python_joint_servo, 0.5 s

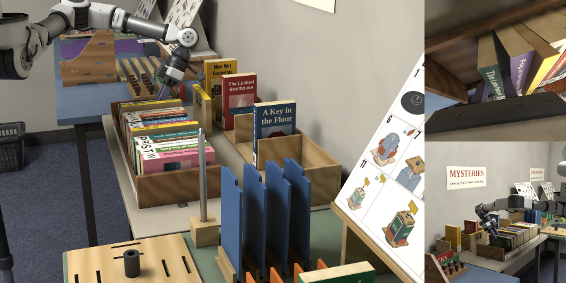R joints -62 101 104 92 59 100 -22, 650 148 97, -51 -12 -85, -2 -99 16, 28. Torso joints 619. Base. Camera 355 -1510 630, 25 89 -37, 96 -28 -2
arm.servo_j([-1.090, 1.766, 1.823, 1.597, 1.028, 1.750, -0.378])
arm.gripper.move(0.028)
torso.move(0.619)
base.move(0.000, 0.000, 0.000)

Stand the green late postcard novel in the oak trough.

arm.servo_j([-1.088, 1.762, 1.822, 1.590, 1.022, 1.752, -0.372])
arm.gripper.move(0.043)
